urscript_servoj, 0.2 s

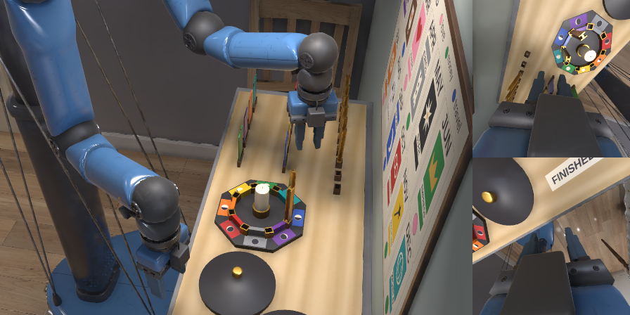R joints 40 -7 118 0 -111 -21, 309 -411 115, 0 0 -100, -34 -94 0, 54. L joints -32 34 78 0 -112 -41, 535 -75 202, 0 0 -100, -96 -28 0, 28. Torso joints 840. Base. Camera 544 -963 989, -13 71 -69, 98 18 0
servoj([0.7048, -0.1270, 2.0649, 0.0012, -1.9368, -0.3610]) # right
rq_move(108) # right
servoj([-0.5663, 0.5859, 1.3638, -0.0005, -1.9480, -0.7198]) # left
rq_move(178) # left
set_torso([0.840])
set_base([0.000, 0.000, 0.0000])

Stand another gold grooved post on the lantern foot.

servoj([0.7050, -0.1276, 2.0659, 0.0011, -1.9370, -0.3613]) # right
servoj([-0.4630, 0.5927, 1.3494, -0.0013, -1.9397, -0.9455]) # left
set_base([0.000, 0.000, 0.0004])
